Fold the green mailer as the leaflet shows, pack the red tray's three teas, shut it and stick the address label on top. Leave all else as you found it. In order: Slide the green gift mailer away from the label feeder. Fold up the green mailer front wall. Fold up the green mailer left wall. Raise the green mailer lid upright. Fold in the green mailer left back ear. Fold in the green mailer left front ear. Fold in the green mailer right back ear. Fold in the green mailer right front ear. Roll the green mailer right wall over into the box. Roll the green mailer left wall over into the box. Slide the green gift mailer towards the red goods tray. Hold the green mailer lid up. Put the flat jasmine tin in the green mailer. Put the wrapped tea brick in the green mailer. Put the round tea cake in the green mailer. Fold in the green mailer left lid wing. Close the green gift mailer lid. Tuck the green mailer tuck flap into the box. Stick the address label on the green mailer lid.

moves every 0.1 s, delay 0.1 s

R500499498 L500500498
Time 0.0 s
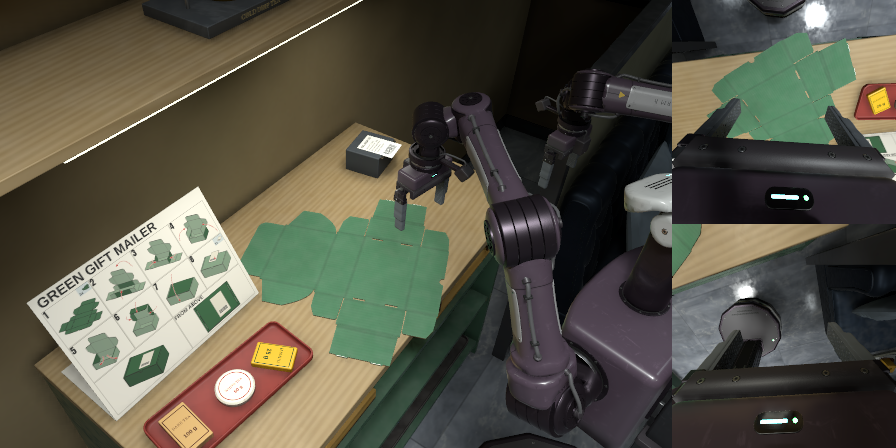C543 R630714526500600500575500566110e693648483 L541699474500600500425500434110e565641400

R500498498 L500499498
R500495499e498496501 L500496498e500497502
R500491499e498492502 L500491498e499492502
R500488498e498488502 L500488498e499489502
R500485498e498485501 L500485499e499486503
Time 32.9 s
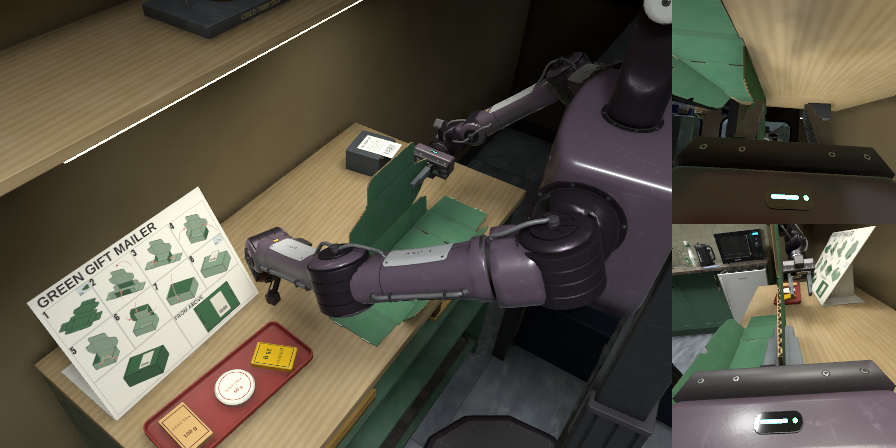C543 R543728535440513421421501561002e631657541 L489742487549559564421500561050e502658392

R501501499 L517536509
R501501498 L523544510500499500500
R502501497501500500500 L524539507e524525522
R503500496 L523525498e511515502
R503500495 L523508489e495505481
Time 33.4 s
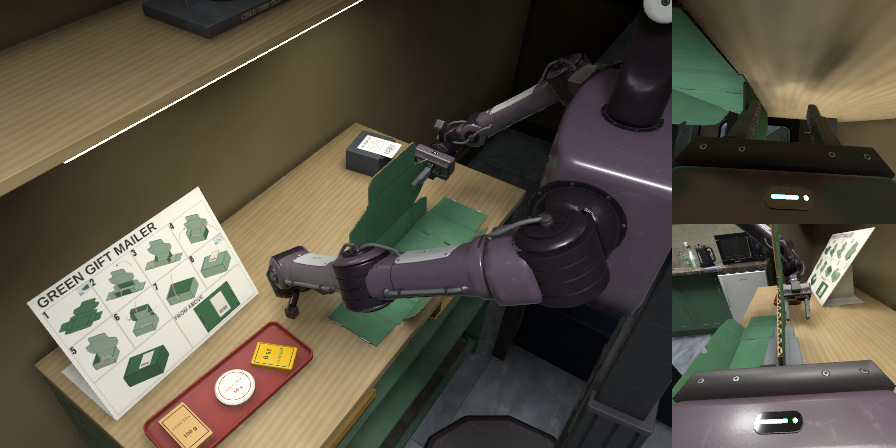C543 R544728535439512421421500561002e632658541 L499761490549559564420500561059e510669400

R502500494 L526501487e491501474
R502500494501499499500 L527500490e494501477
L528499497501500499500e499502485
L527499504502500499491
L524499510502500499500
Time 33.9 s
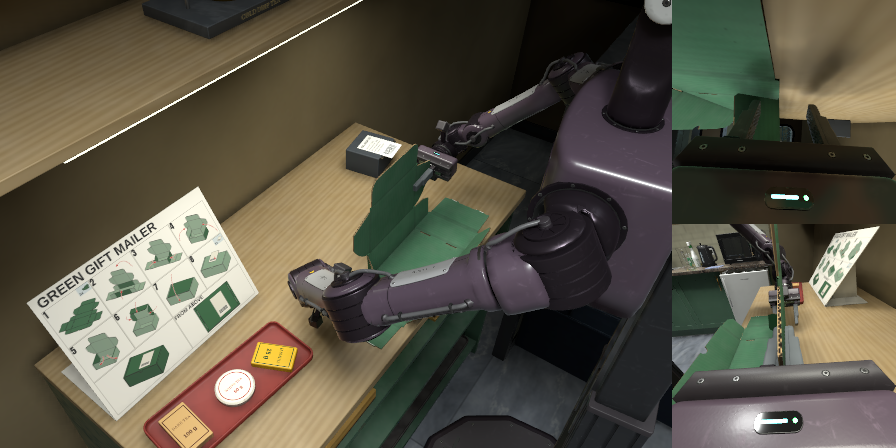C543 R545728533440512421420500560002e632658541 L515762488549558565420500560059e507670389

L520499515503500498500
L513499518504500497500
L506499520504500497460
L502498515503500498460
L501498506501499499470
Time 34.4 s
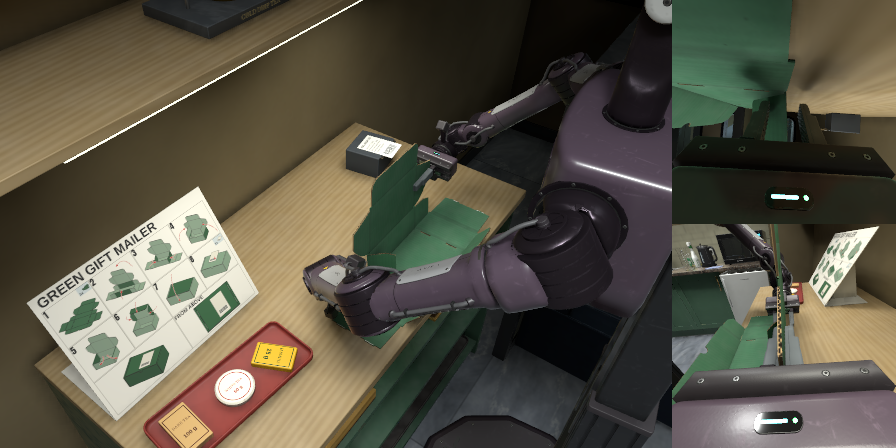C543 R545728534440512421421500561002e632657541 L519762497552552568421500561022e512673396

hold
hold
hold
L502498500501500501534
hold
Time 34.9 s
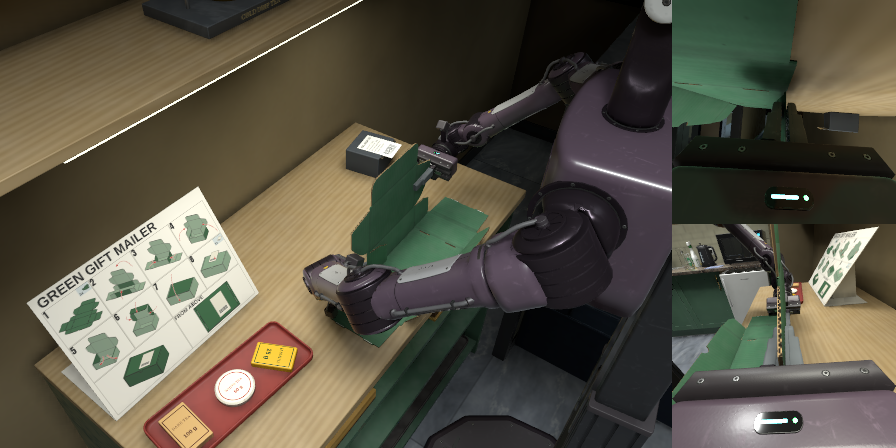C543 R545728534440513421420500560002e632657541 L519762497551551569420500560006e512674396

hold
hold
hold
hold
L501498499
L495495492498500501500
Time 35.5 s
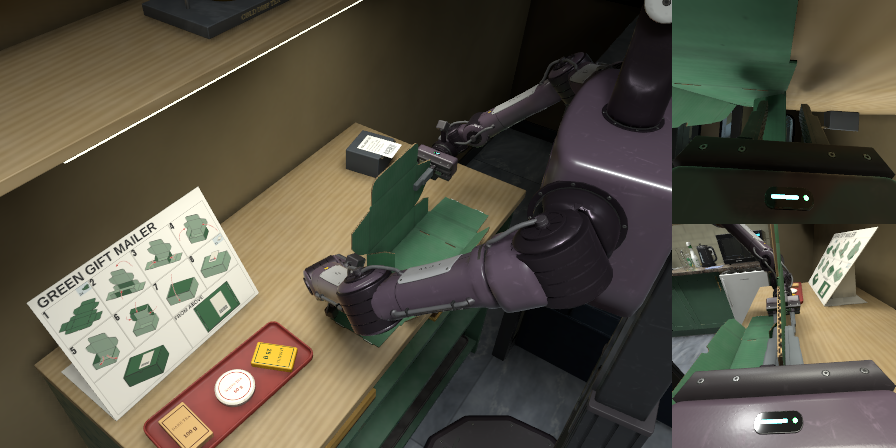C543 R545728534440512421420500560002e632657541 L519762497551551569420500560040e512674395

L488490481496500503510
L485487473495499504500
L490486471494499504500
L505484469494496503500
L522481467495492503500e498501445
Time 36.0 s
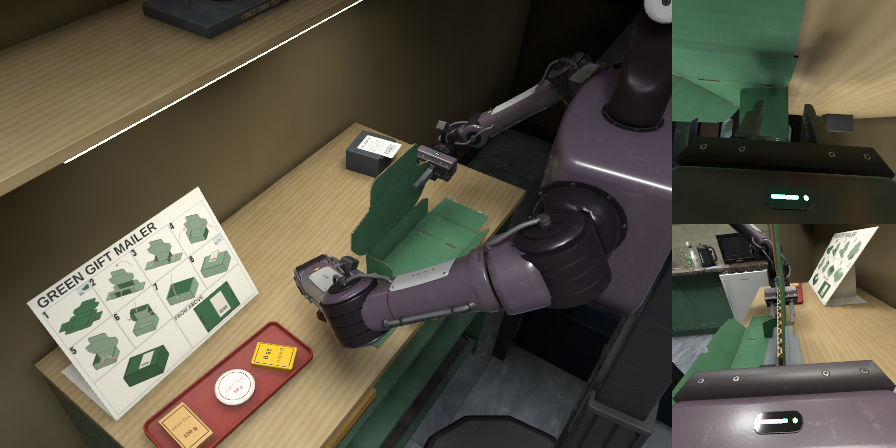C543 R545728533440512421420500560002e632657541 L514756486547559565419500558050e504667379

L532479464495489503500e505504439
L535477462494488503500
L537478463494488503500
L539481465494486503500
L542488468492483502500
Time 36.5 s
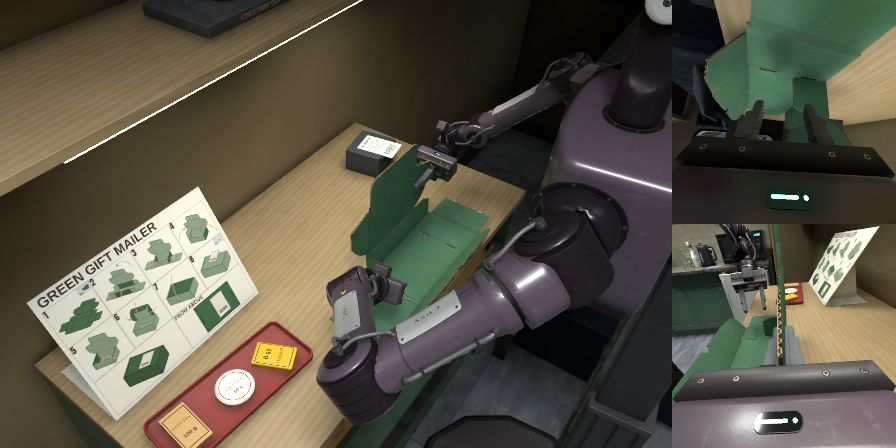C543 R545728533440513421420500560002e632658541 L532745466527569566408500538050e508665349

L545495471491479502500
L545503474491477502500e516515490
L542509477491477501500e516521499
L530522484493483501500e515524506
L513542493496492501500e512522512
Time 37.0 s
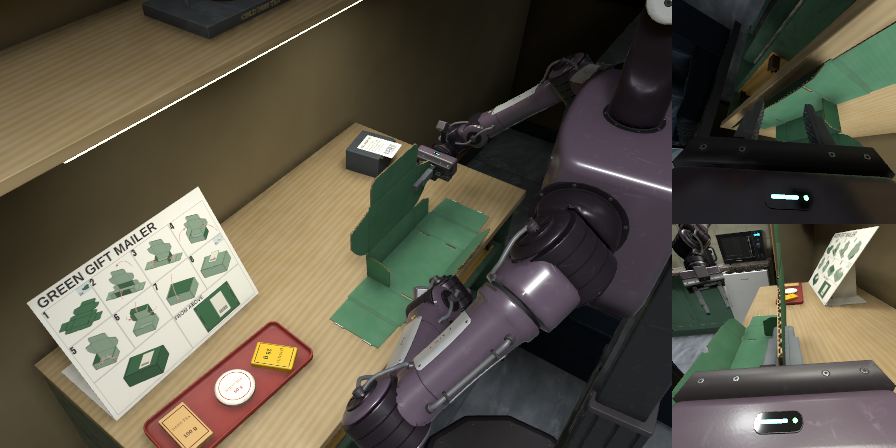C543 R545728533440513421420500560002e632658541 L555746452500581559400501499050e517674344

L499546501
L490534507
L484519511
L480507513
L479500514500502500500
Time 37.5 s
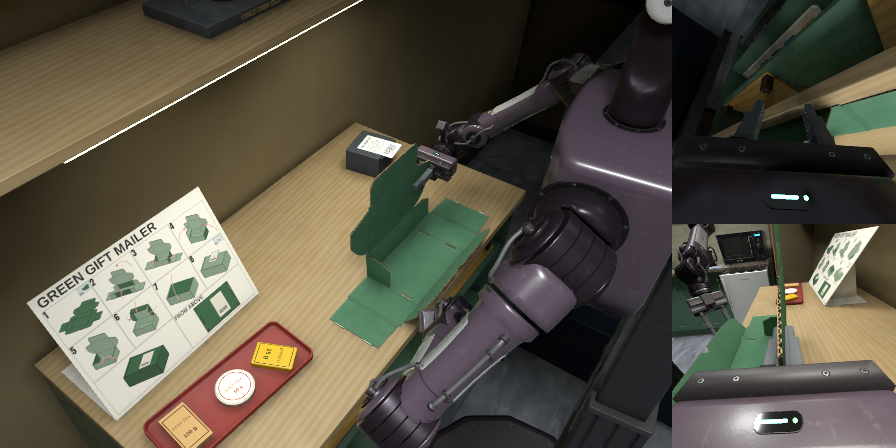C543 R545728533440512421420501560002e632658541 L552764455497582557400500495050e519680350

L480497516500504500500
L482497517500508500500e489495515
R501500498 L485496517500512500500e486492518
L491494517500517500500
L498493517500522500500
